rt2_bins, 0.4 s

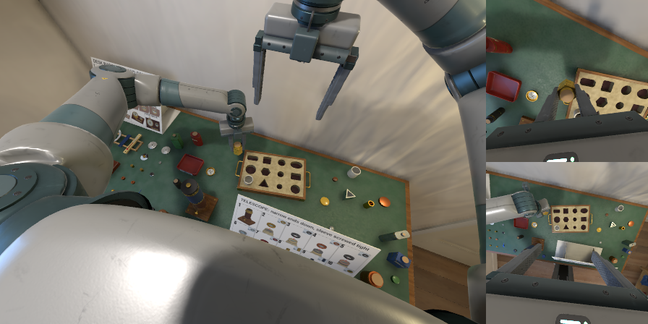R 441 34 527, 0 0 -100, 0 -100 0, 128. L 552 206 121, 0 0 -100, 49 -87 0, 39. Base. Camera 119 25 812, 46 17 -87, 34 -94 0

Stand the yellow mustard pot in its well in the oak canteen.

0 128 128 128 128 128 128 0 115 61 117 129 128 145 196 128 128 128
